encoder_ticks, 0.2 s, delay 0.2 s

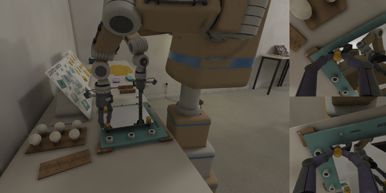R joints 88 -2 -112 112 -70 -11 116, 252 -72 62, 0 0 -100, 8 100 0, 19, tips 0 -18 145, 0 17 146. L joints 97 1 -127 79 -54 12 -116, 413 113 63, 0 0 -100, -29 -96 0, 19, tips 0 18 146, 0 -18 146. Torso joints 549. Base. Camera 309 679 425, -10 -91 -39, -99 10 1
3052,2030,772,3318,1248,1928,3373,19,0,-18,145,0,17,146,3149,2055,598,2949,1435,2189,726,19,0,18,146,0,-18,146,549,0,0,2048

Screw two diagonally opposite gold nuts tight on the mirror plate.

3043,2035,789,3317,1228,1927,3855,4,0,-5,140,0,-5,136,3192,2028,522,2973,1513,2228,297,4,0,2,139,0,3,138,547,0,0,2048
